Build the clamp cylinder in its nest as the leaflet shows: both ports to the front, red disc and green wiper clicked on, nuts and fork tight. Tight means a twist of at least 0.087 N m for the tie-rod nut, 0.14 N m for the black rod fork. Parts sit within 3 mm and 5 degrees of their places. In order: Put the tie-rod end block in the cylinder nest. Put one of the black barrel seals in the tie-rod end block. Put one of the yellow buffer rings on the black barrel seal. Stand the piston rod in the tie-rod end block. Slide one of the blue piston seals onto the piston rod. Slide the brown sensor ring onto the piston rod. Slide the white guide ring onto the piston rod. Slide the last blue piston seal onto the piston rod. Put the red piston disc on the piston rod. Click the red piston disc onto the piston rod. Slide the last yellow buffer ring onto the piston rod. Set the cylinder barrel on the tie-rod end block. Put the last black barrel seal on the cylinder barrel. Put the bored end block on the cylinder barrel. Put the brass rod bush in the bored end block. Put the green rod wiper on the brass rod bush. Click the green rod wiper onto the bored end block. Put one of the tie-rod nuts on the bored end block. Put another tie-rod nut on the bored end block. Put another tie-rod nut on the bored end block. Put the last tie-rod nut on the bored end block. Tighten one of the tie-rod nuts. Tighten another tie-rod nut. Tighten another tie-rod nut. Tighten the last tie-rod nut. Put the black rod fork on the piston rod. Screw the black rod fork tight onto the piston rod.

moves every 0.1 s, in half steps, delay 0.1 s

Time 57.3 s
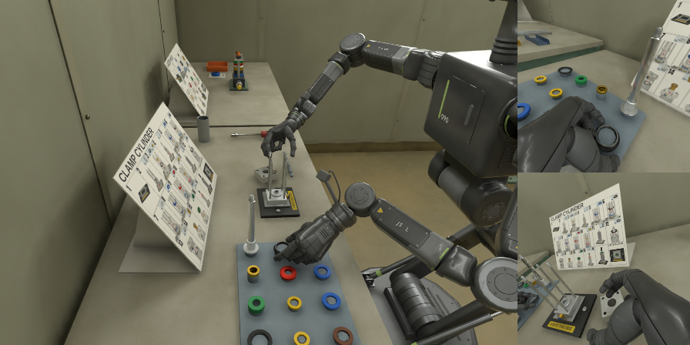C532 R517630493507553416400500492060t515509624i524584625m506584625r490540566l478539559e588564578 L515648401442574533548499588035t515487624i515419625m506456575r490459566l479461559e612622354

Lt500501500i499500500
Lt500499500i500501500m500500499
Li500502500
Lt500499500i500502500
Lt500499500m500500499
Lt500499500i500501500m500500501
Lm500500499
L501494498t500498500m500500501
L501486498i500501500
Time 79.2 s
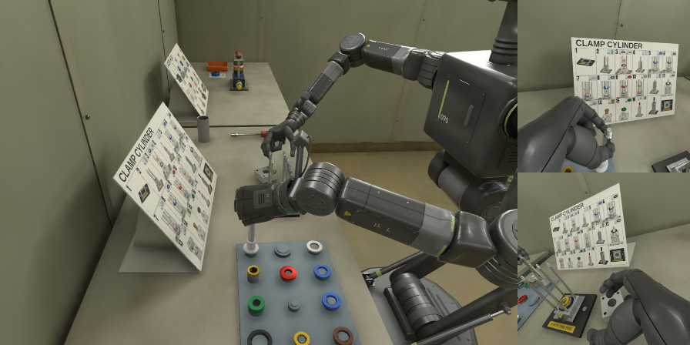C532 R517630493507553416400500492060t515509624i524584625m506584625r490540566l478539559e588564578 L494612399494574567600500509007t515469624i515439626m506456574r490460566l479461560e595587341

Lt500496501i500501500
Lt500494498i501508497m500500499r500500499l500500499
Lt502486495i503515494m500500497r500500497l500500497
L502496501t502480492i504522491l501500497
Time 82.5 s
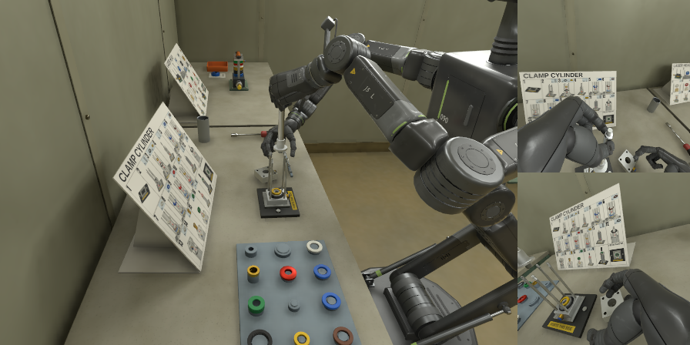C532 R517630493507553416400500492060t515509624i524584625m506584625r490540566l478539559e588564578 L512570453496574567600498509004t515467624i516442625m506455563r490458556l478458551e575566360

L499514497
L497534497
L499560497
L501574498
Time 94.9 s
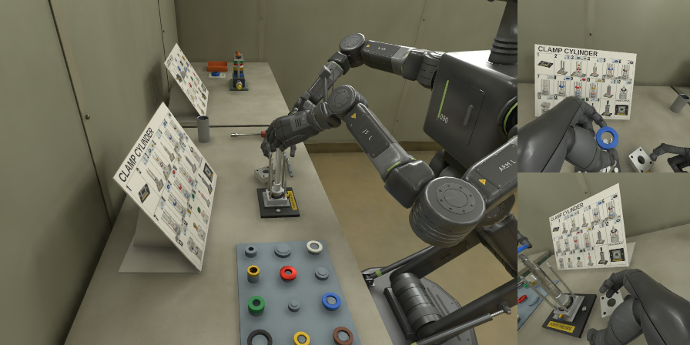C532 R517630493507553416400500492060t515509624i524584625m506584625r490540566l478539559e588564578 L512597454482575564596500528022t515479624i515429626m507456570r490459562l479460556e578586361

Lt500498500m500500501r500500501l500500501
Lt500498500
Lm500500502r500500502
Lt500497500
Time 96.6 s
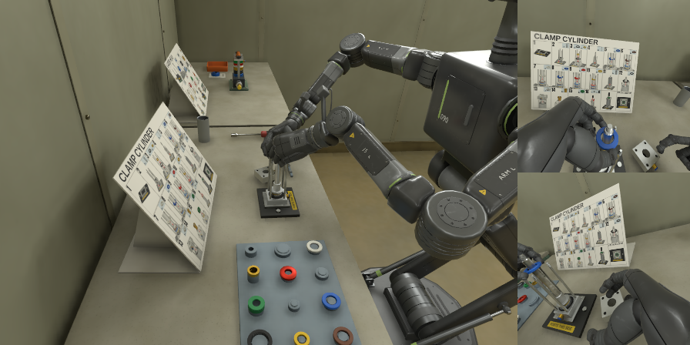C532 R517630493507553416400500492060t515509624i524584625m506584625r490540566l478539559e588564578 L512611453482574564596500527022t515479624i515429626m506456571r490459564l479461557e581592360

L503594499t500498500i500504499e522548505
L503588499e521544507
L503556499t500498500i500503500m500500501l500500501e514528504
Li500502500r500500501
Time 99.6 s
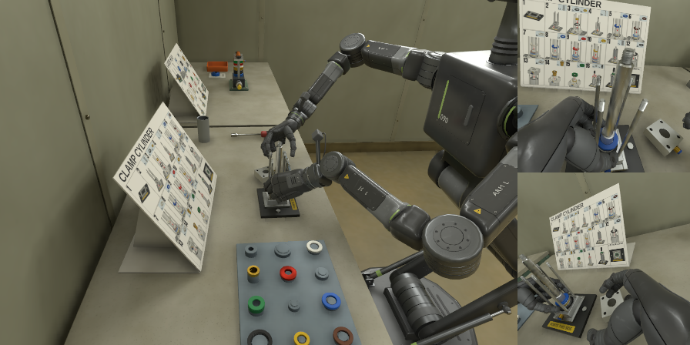C532 R517630493507553416400500492060t515509624i524584625m506584625r490540566l478539559e588564578 L512637453482574564596500528029t515484625i515425626m506457573r490459565l478460558e587606362

Lm500500501
Lm500500501
hold
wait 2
L503482468
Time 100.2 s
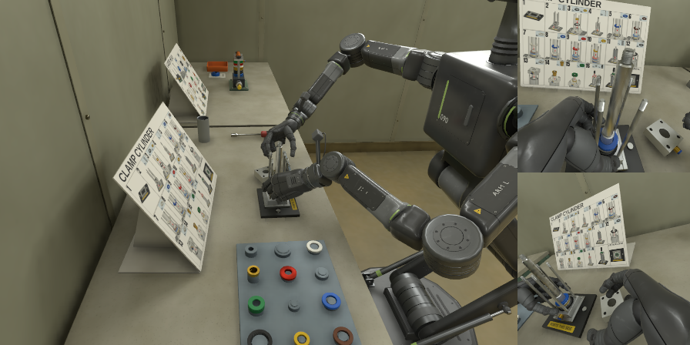C532 R517630493507553416400500492060t515509624i524584625m506584625r490540566l478539559e588564578 L512637453482574564596500528037t514489625i515418626m506457574r490459566l479460559e587606362

L505468437l500501501e518470447
L510458411e529458427
L516462402e540456421
L521476394t501496499i501504499m500500499r500500499l500500499
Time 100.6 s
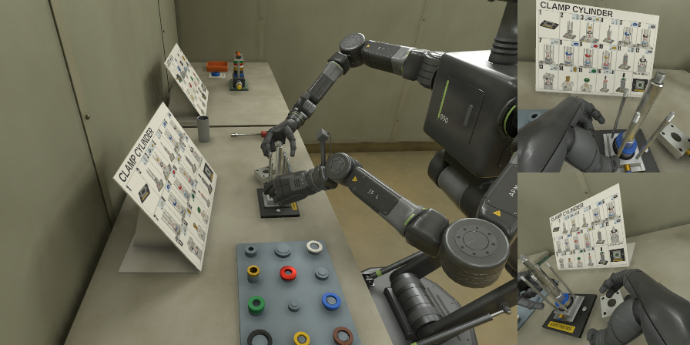C532 R517630493507553416400500492060t515509624i524584625m506584625r490540566l478539559e588564578 L513632440481574564596500528037t515489625i515418626m506457574r490459566l479461560e591602353

L525490391t500499500i500501500m500499500r500501500l500499500
L529500391t500497500i500503500r500500499l500500499
L531504391t500501500i499499500m500500501r500500501l500500501
L530506393e572456439
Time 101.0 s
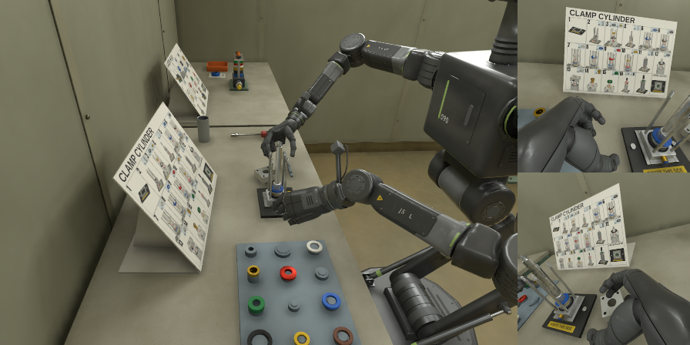C532 R517630493507553416400500492060t515509624i524584625m506584625r490540566l478539559e588564578 L519630419481574564596500528034t515487625i515420626m506456574r490460566l479461559e603595338

L529504391t500500499i500499500
L529504391t500499500
L530504393500502500500i500501500r500500499
L529504391
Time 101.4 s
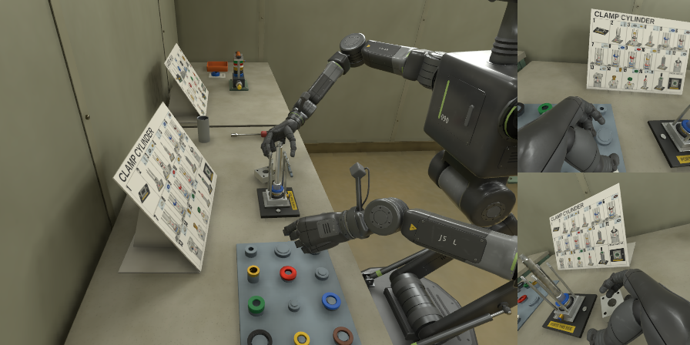C532 R517630493507553416400500492060t515509624i524584625m506584625r490540566l478539559e588564578 L525631397482574565596500528034t515487624i515419626m506456575r490460567l478461560e618586327

L530502389
L530504393
L529504391
L528504393t500496500i501505500m500500498r500500499l501500498
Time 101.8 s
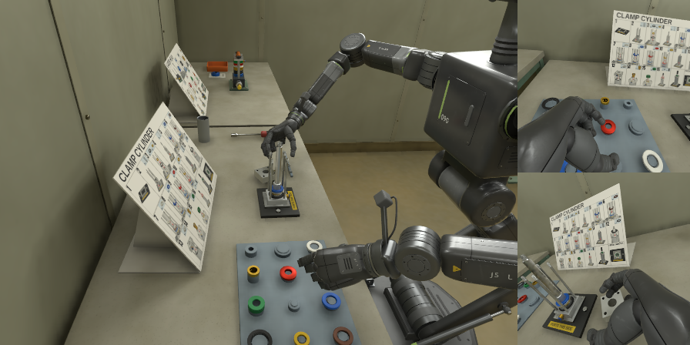C532 R517630493507553416400500492060t515509624i524584625m506584625r490540566l478539559e588564578 L531632375482574565596500527033t515486624i515420625m506456575r490460566l478461560e631577321

L529506391t500499500i500501500m500500499r499500500l500500499
L530504395t500496500i500504500m500500499r500500499
L528506399t500501500i500499500m500500501r500500501
L524526419i500499500
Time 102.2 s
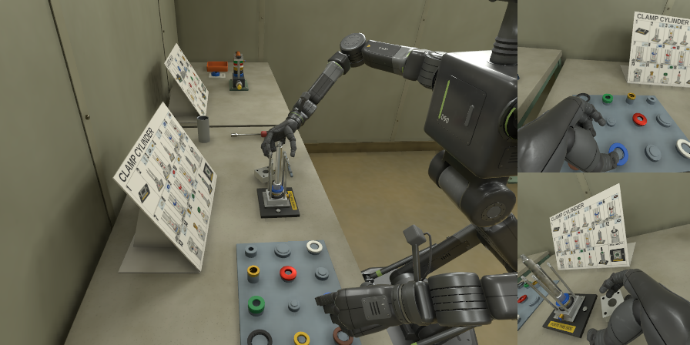C532 R517630493507553416400500492060t515509624i524584625m506584625r490540566l478539559e588564578 L537634352482574564596500528029t515484624i515423625m506456573r490460565l478461559e641572320

L515544444
L507536473
hold
hold
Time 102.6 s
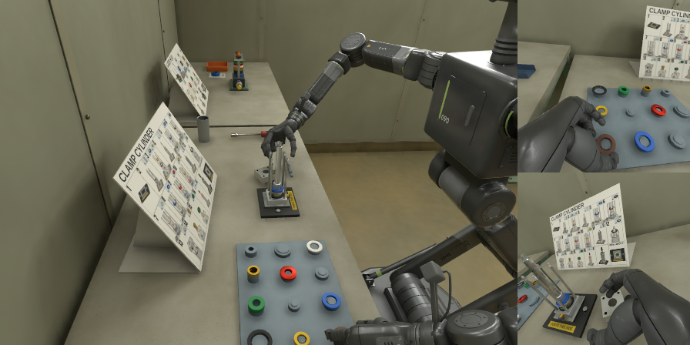C532 R517630493507553416400500492060t515509624i524584625m506584625r490540566l478539559e588564578 L539641342482574565596500527031t515485624i515422625m506456574r490460566l478461559e642573320

hold
hold
hold
L500498504
hold
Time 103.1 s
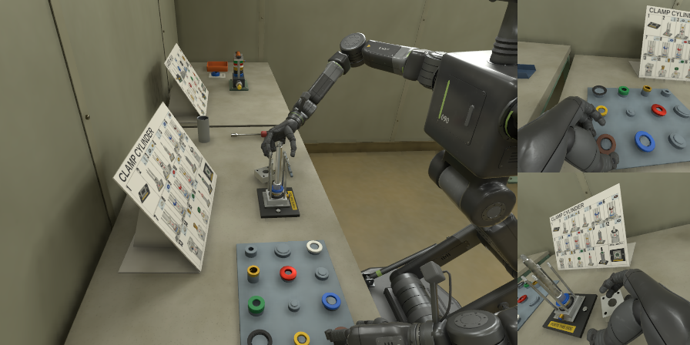C532 R517630493507553416400500492060t515509624i524584625m506584625r490540566l478539559e588564578 L539640342482574565596500527031t515485624i515422625m506456574r490460566l478461559e642573320

hold
hold
L502514501
L502528501
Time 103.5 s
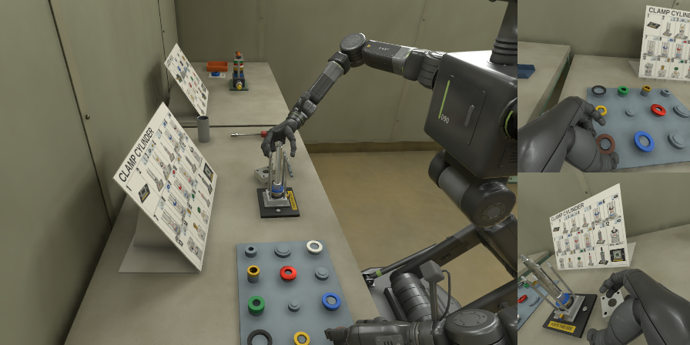C532 R517630493507553416400500492060t515509624i524584625m506584625r490540566l478539559e588564578 L539641343482574565596500527031t515485624i515422625m506456574r490460566l478461559e642573320

L502532501
L502522501
L502510501
L501502503498500499500
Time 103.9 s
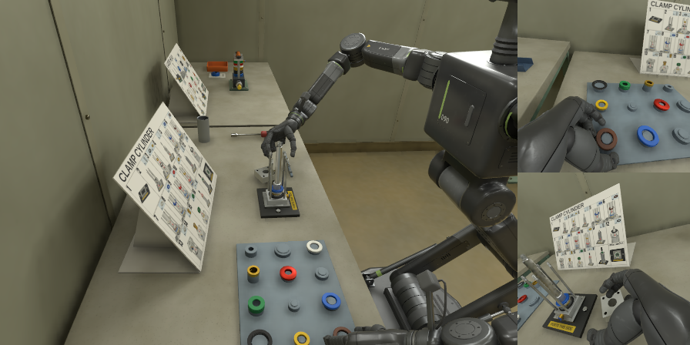C532 R517630493507553416400500492060t515509624i524584625m506584625r490540566l478539559e588564578 L539646342482574565596500527031t515485624i515422625m506456574r490460566l478461559e641576320

hold
Lt500497500i500503500
L502498501t500495500i500505500
Lt500495500i500505500
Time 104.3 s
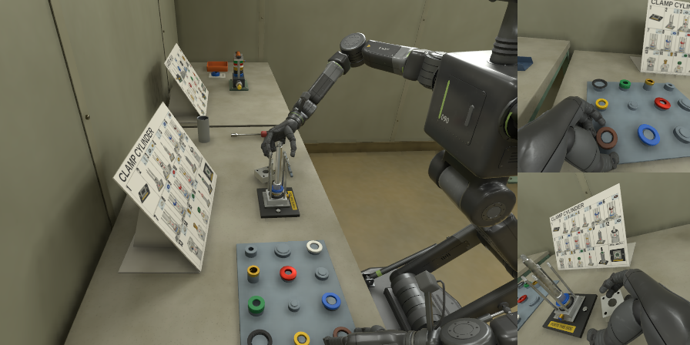C532 R517630493507553416400500492060t515509624i524584625m506584625r490540566l478539559e588564578 L539647343482575564596500527031t515485624i515422625m506456574r490460566l478461559e641576320

Lt500495500i500505500
Lt500496500i500505500
Lt500496500
hold
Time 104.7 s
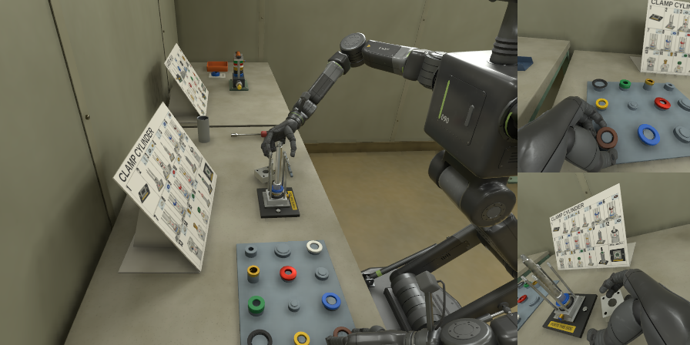C532 R517630493507553416400500492060t515509624i524584625m506584625r490540566l478539559e588564578 L540647343482575564596500527022t515479625i515428626m506456574r490460566l478461559e641576320

Lt500496499i500504499m500500497r500500498l501499498
Lt500495499i500506499r500500497
L502490501m500500497l501500497
L500482500m500500497r500500497l500500498
L499468502i501505499m500500497
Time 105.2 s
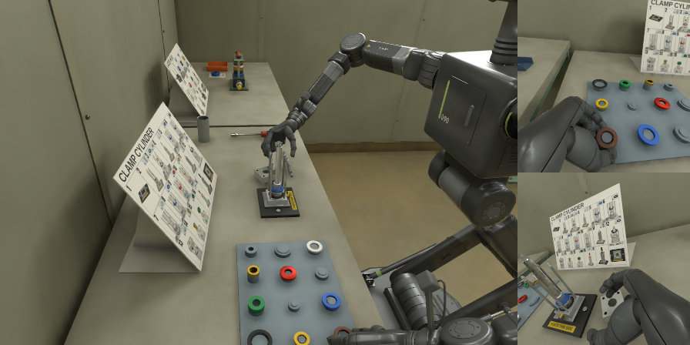C532 R517630493507553416400500492060t515509624i524584625m506584625r490540566l478539559e588564578 L540646343482575564596500527020t515478624i515430625m506456571r490460563l479461557e641576320

L501462503r500499498l500499499
L502470501
hold
hold
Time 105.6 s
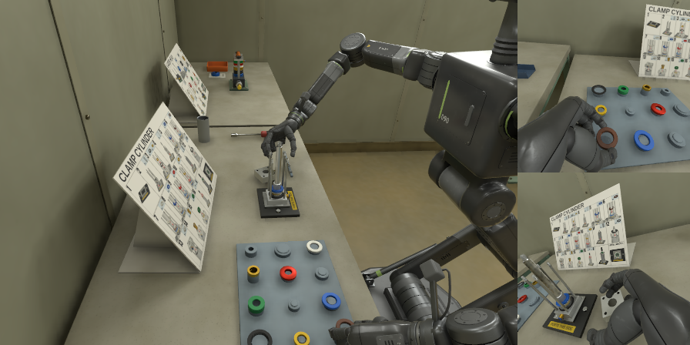C532 R517630493507553416400500492060t515509624i524584625m506584625r490540566l478539559e588564578 L540640343482575564596500527020t515478624i515430625m506456568r490459561l479460555e642573320

hold
hold
L491478542
L481460581
L475448605499500502500
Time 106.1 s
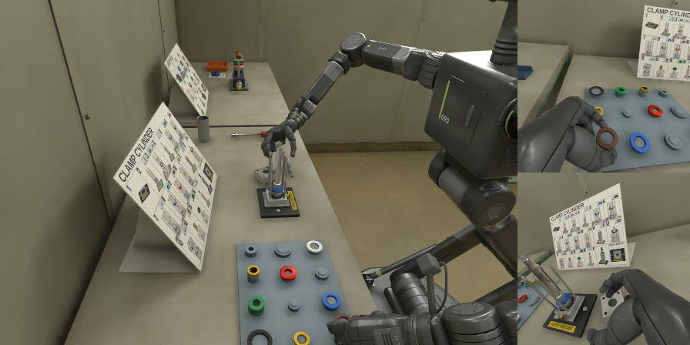C532 R517630493507553416400500492060t515509624i524584625m506584625r490540566l478539559e588564578 L538638347482575564596500527020t515478624i515430625m506456568r490459561l479460555e642573320

L476448603e476490501
L478448603e471496503
L476448601e465506505
L476452601e457514508
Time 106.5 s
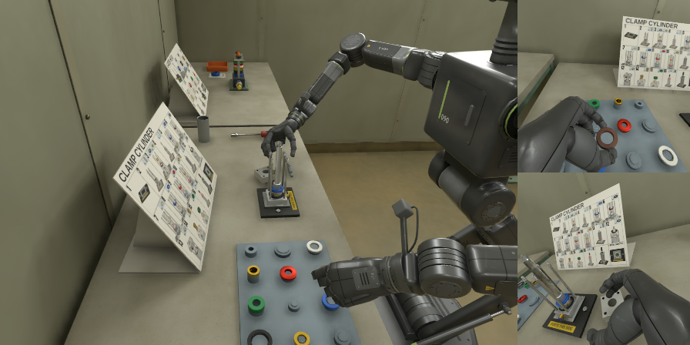C532 R517630493507553416400500492060t515509624i524584625m506584625r490540566l478539559e588564578 L533628368482575564596500527020t515478624i515430625m506456568r490459561l479460555e638572320

L476448603e448512510
L476448601
L476450601
L476450601
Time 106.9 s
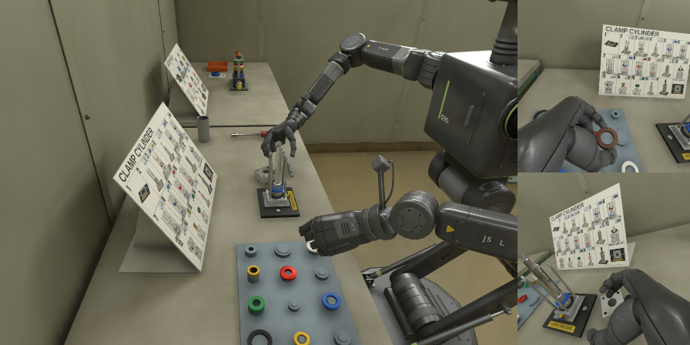C532 R517630493507553416400500492060t515509624i524584625m506584625r490540566l478539559e588564578 L528618389482575564596500527020t515478624i515430625m506456568r490459561l479460555e628574322

L476450601
L477450599
L477450599e417506541
L478452602e414500548
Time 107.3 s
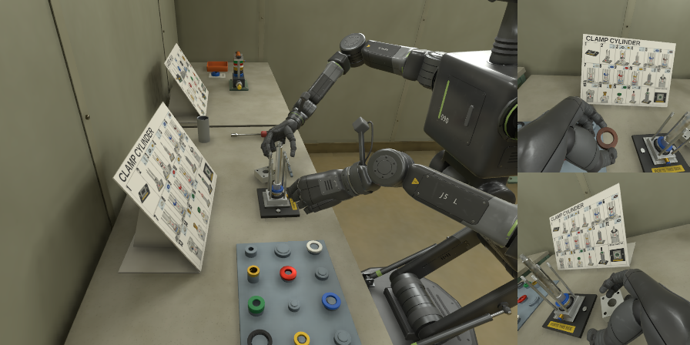C532 R517630493507553416400500492060t515509624i524584625m506584625r490540566l478539559e588564578 L523608409482575564596500527020t515478624i515430625m506456568r490459561l479460555e613578327

L478452603e409496559
L477458605e411498566
L478462603e417498573
L477464605501498503500e421494579
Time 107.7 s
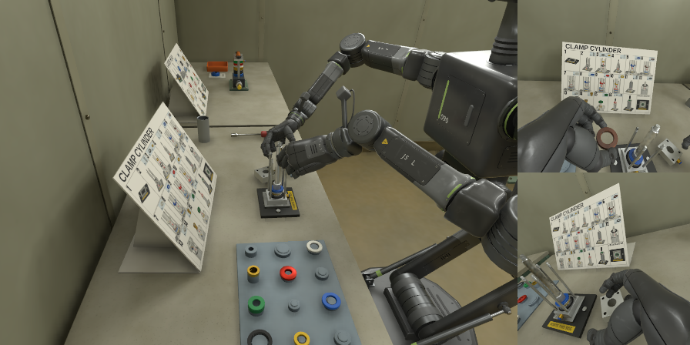C532 R517630493507553416400500492060t515509624i524584625m506584625r490540566l478539559e588564578 L517600430482575564596500527020t515478624i515430625m506456568r490459561l479460555e595578339

L478468603
L481490590
L485508572500500500500
L492512538
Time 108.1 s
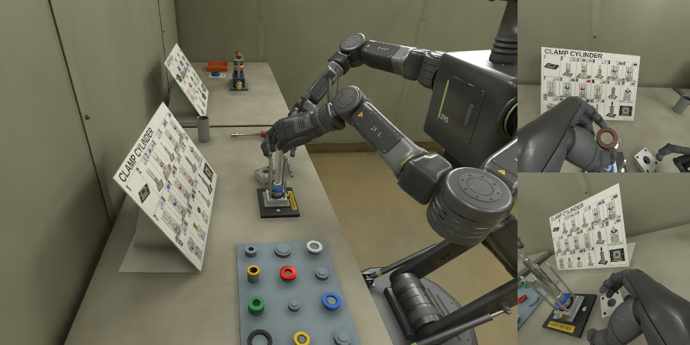C532 R517630493507553416400500492060t515509624i524584625m506584625r490540566l478539559e588564578 L512596450481575564596501528020t515478624i515430625m506456568r490459561l479460555e580577354

hold
L503498497
hold
hold
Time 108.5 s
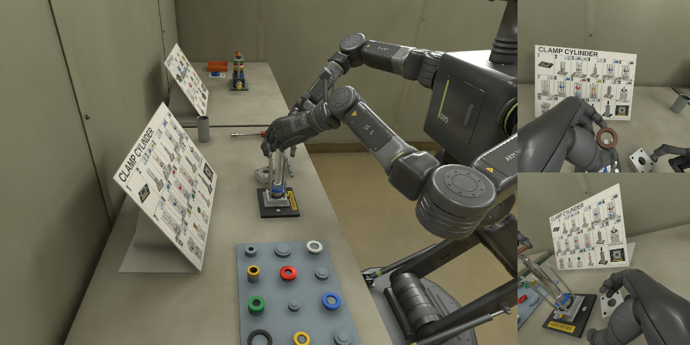C532 R517630493507553416400500492060t515509624i524584625m506584625r490540566l478539559e588564578 L512597453481575564596501528020t515478624i515430625m506456568r490459561l479460555e577578359

hold
Lt502495499
L502498494
hold
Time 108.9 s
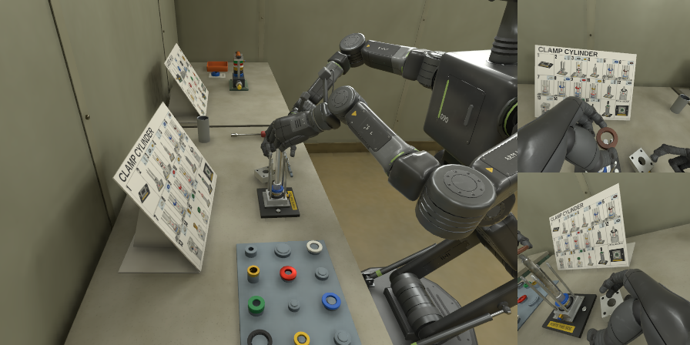C532 R517630493507553416400500492060t515509624i524584625m506584625r490540566l478539559e588564578 L512597454481575564596501528020t516478624i515430625m506456568r490459561l479460555e577578359

hold
hold
hold
L505512498
L507530499501502498500t499495499
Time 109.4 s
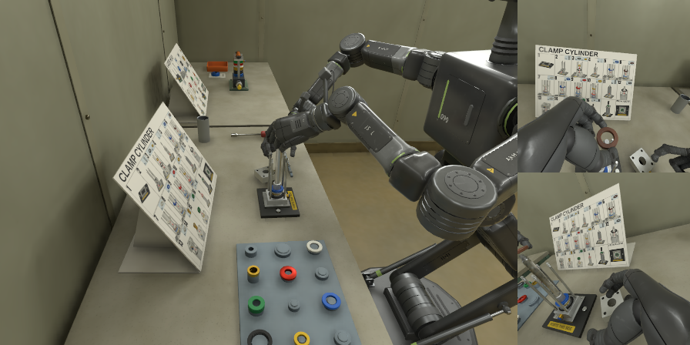C532 R517630493507553416400500492060t515509624i524584625m506584625r490540566l478539559e588564578 L512597453481574564596501528020t516478624i515430625m506456568r490459561l479460555e578578359

L507558499e508526497
L503576497e510536498
L503592497e513548499
L503594499e516552504
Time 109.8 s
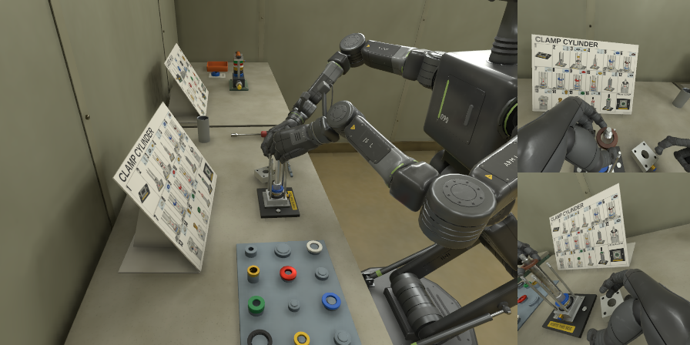C532 R517630493507553416400500492060t515509624i524584625m506584625r490540566l478539559e588564578 L512608453482575564596500527020t515478624i515430625m506456568r490459561l479460555e579583358

L503596499e517552507
L504590500e517548507
L505558498
L503520499
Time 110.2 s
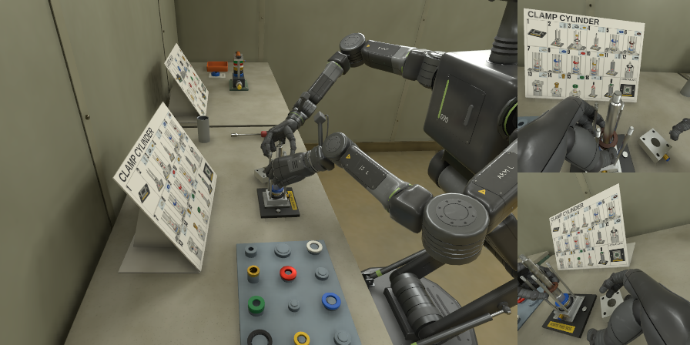C532 R517630493507553416400500492060t515509624i524584625m506584625r490540566l478539559e588564578 L512628453482575564596499527020t515478624i515430625m506456568r490459561l479460555e582594359

hold
hold
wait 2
L502502496
L502506496500498500500
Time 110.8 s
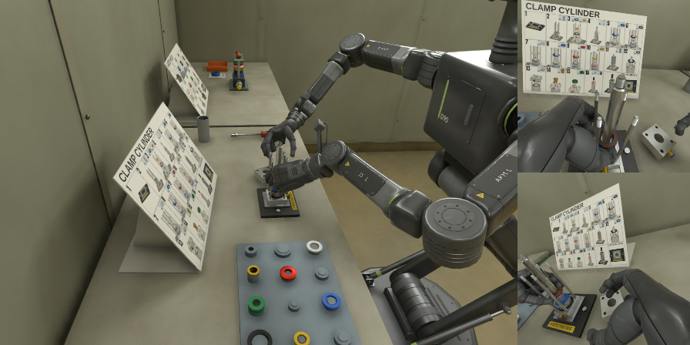C532 R517630493507553416400500492060t515509624i524584625m506584625r490540566l478539559e588564578 L513631453482575564596500527020t515478624i515429625m506456568r490459561l479460555e583595359

L502506496
L501504498
L501504498
L503504499
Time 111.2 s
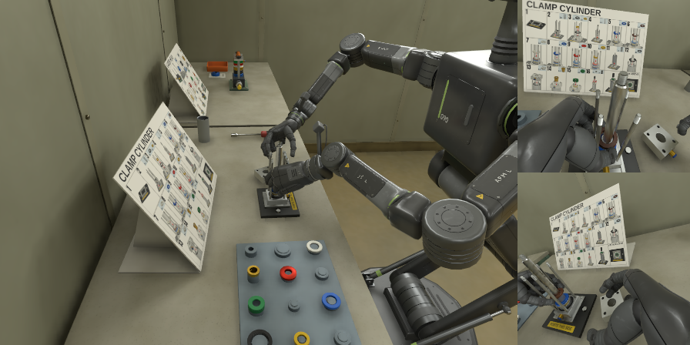C532 R517630493507553416400500492060t515509624i524584625m506584625r490540566l478539559e588564578 L512632453482575564596499528020t515478624i515429625m506456568r490459561l479460555e583596359

L503502499
hold
hold
L503512499501500503500
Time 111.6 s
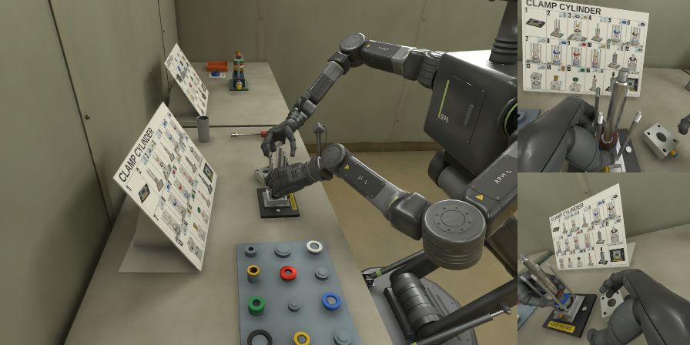C532 R517630493507553416400500492060t515509624i524584625m506584625r490540566l478539559e588564578 L512633453482575564596499528020t515478624i515429625m506456568r490459561l479460555e583597360

L503522499t501497500i500504500
L503520499t500499500i500501500
L503506499t500501500i500499500
Lt500501500
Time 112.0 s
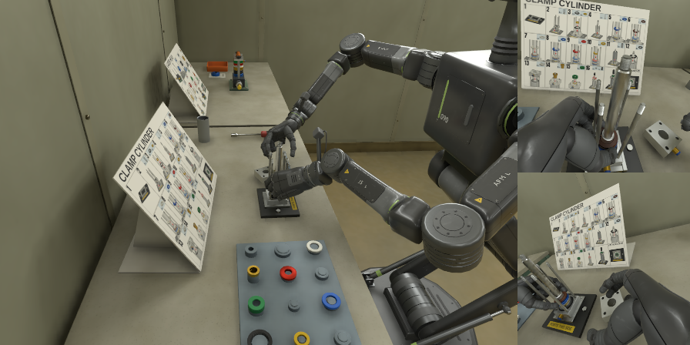C532 R517630493507553416400500492060t515509624i524584625m506584625r490540566l478539559e588564578 L512636453481574564596500528020t515478624i515429626m506456568r490459561l479460555e584599360

Lt500502500i500498500
Lt500503500i500498500
Lt500506500i500494500m500500501r500500501l500500501
Lt500508500i500491500m500500503r500500502l500500502
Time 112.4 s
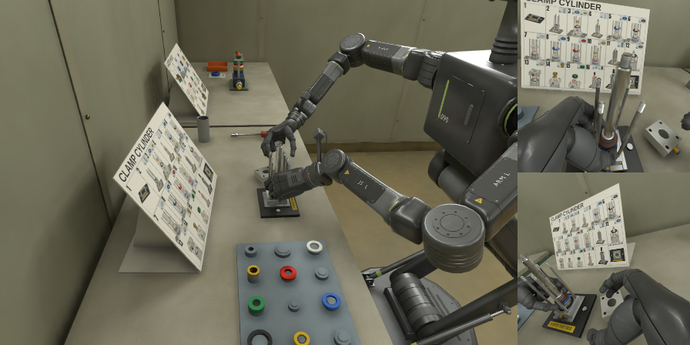C532 R517630493507553416400500492060t515509624i524584625m506584625r490540566l478539559e588564578 L513636453481574564596500528023t515480624i515427626m506456568r490459561l479460555e584599360

Lt500507500m500500504r500501503l500501503
Lm500500504r500501503
Lm500500503r500500502l500501502
Lr500500502
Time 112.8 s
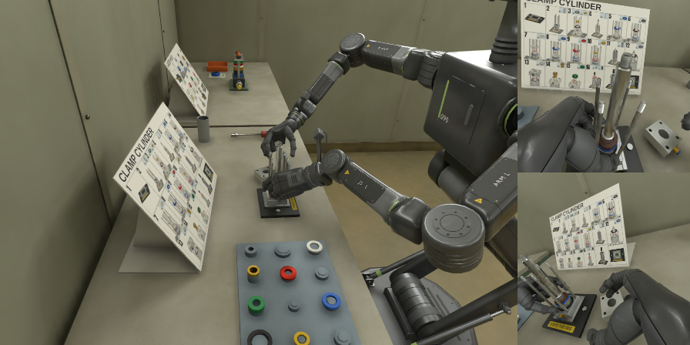C532 R517630493507553416400500492060t515509624i524584625m506584625r490540566l478539559e588564578 L512636453481574564596500528036t515488624i515418626m506457573r490460565l478461558e584599360

hold
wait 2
L504482469
L507468438e519468450
L512458411e533458427
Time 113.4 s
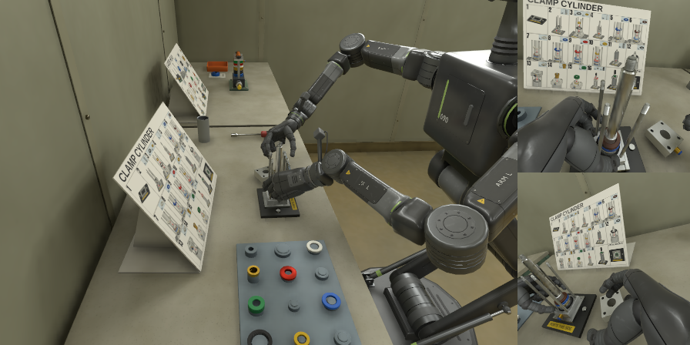C532 R517630493507553416400500492060t515509624i524584625m506584625r490540566l478539559e588564578 L513634450481574564596500528036t515488624i515418626m506457574r490460566l478461559e585599359

L521464405t500499500i500501500e544458423
L535482402
L548500403
L554512404t500495500i500504500m500500499r500500499
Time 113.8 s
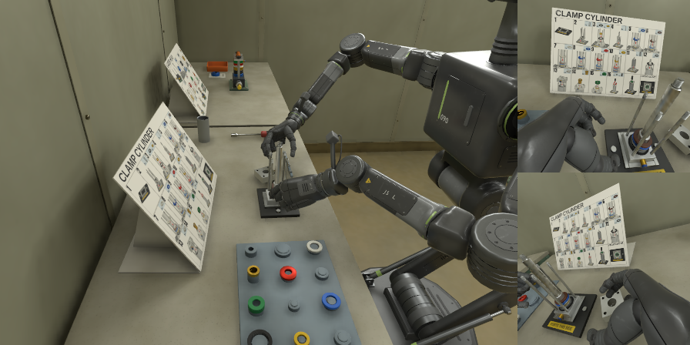C532 R517630493507553416400500492060t515509624i524584625m506584625r490540566l478539559e588564578 L518629431481574564596501528035t515488624i515419626m506457574r490460566l478461559e594591343

L556514404t500498500i500502500m500500501r499500500
L557516402499502497500t500496500i500504500m500500499r500500499
L553520407t500501500i500499500m500500501r500500501e583464448
L542536427i500499500e565476465
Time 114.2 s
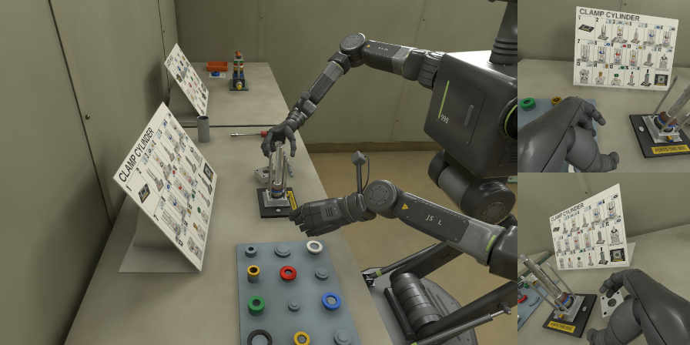C532 R517630493507553416400500492060t515509624i524584625m506584625r490540566l478539559e588564578 L529632411482575564596500528030t515485624i515422626m506457574r490460565l478461559e612587330

L530550450e545496482
L517540475e522506494
hold
hold
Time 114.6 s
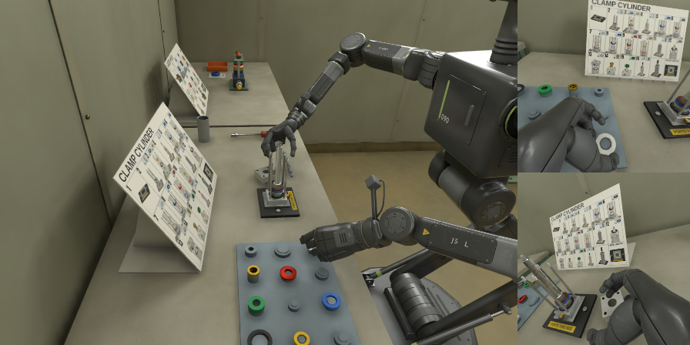C532 R517630493507553416400500492060t515509624i524584625m506584625r490540566l478539559e588564578 L535640402482575564596500527033t515486624i515421626m506457574r490460566l478461559e622585325

hold
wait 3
L499498502
hold
hold
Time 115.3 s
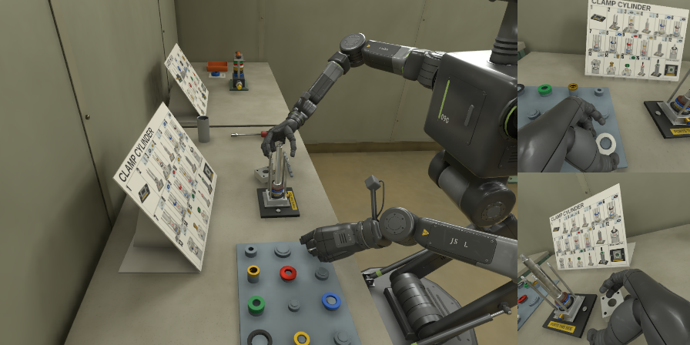C532 R517630493507553416400500492060t515509624i524584625m506584625r490540566l478539559e588564578 L534640402482575564596499527033t515486624i515421626m506457574r490460566l478461559e622585325

hold
L502512501
L502528501501500503500
L502532501
L503524499
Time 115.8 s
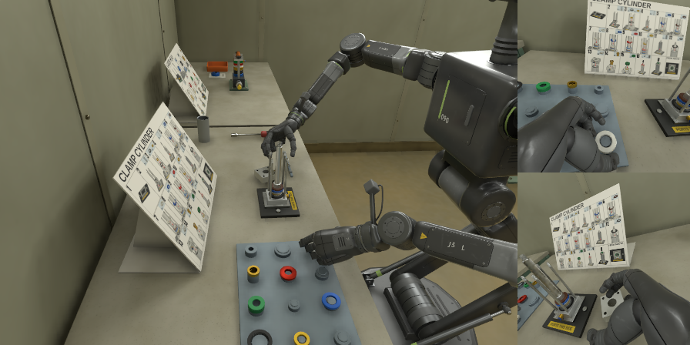C532 R517630493507553416400500492060t515509624i524584625m506584625r490540566l478539559e588564578 L534644403482574564596500527033t515486624i515421626m506457574r490460566l478461559e621586326

L501512498
hold
L502498501l501500501
Lt500497500i500503500
Lt500495500i500505500
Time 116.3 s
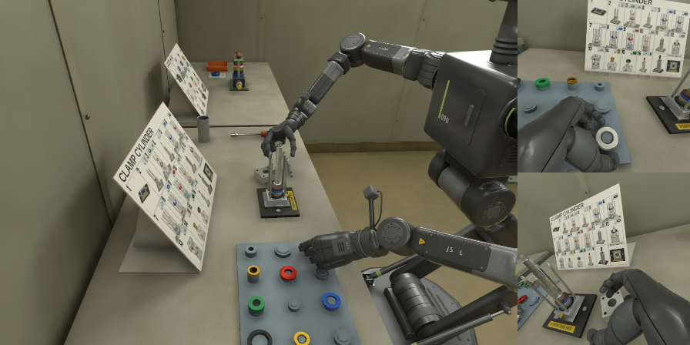C532 R517630493507553416400500492060t515509624i524584625m506584625r490540566l478539559e588564578 L534647403481574564596500527033t515486624i515421626m506457574r490460566l479461559e622588327

Li500505500
Lt500496500i500505500
Lt500496500i500505500
Lt500496500
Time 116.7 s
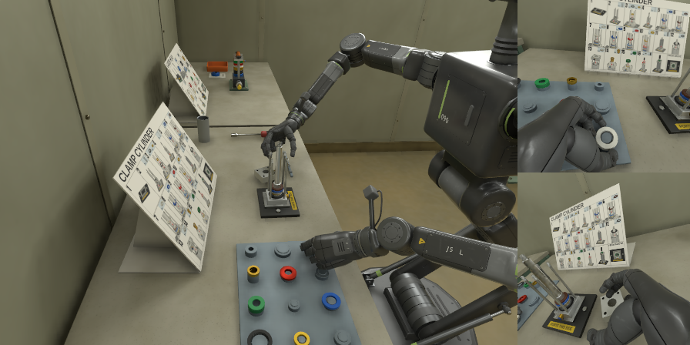C532 R517630493507553416400500492060t515509624i524584625m506584625r490540566l478539559e588564578 L534647403482574564596500527025t515481624i515426626m506457574r490460567l479461560e622588327

Lt499500500i500501500
Lt500497499i500505499m500500499r500500498l500500499
Lm500500497r500500497l500500497
L500490500t500495499i500506499
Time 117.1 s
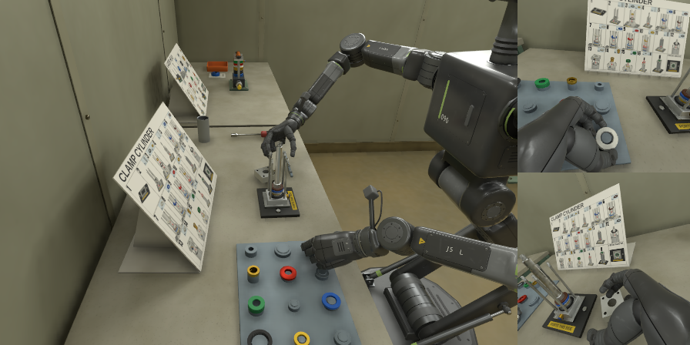C532 R517630493507553416400500492060t515509624i524584625m506584625r490540566l478539559e588564578 L534646403482574564596500527022t515480624i515429625m506457574r490460566l479461559e622588327

L502482501m500500497r500500497
L502468501m500500497r500500497l500499498
L503462499m500500497
L501472498r500499498
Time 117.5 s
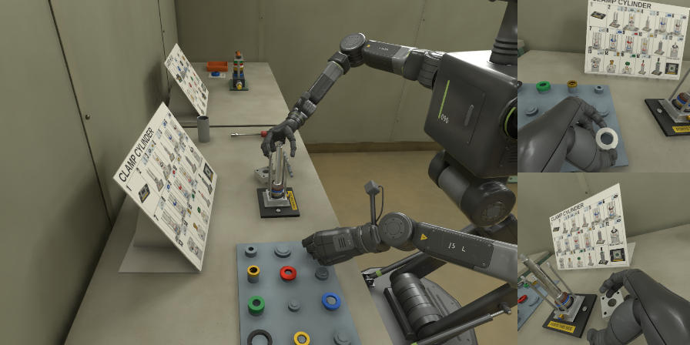C532 R517630493507553416400500492060t515509624i524584625m506584625r490540566l478539559e588564578 L534642403481574564596500527022t515480624i515430625m507456570r490460562l479460556e622587326

L502488501
hold
hold
hold
L489464526
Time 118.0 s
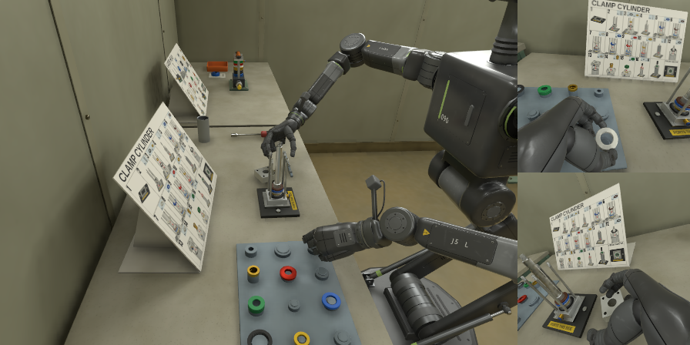C532 R517630493507553416400500492060t515509624i524584625m506584625r490540566l478539559e588564578 L534640403481574564596500527022t515480624i515430625m507457569r491459561l479460555e622585325

L477430553e454492515
L469410572500500500500e436486523
L470414570e434486526
L472412571e429482533
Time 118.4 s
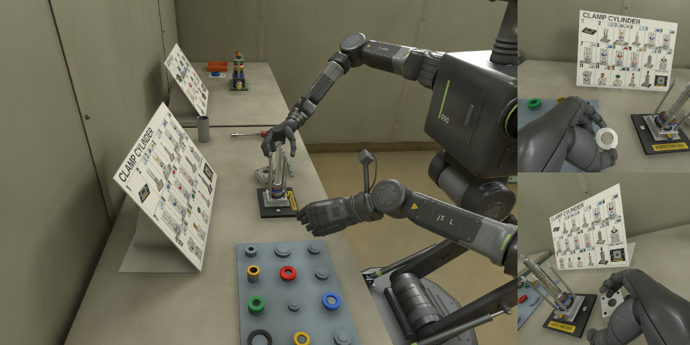C532 R517630493507553416400500492060t515509624i524584625m506584625r490540566l478539559e588564578 L529627413481574565596500527022t515480624i515430625m507457569r491459561l479460555e615584328

L473412569e430482537
L471412568e428480541
L471414568e428476546
L472416571
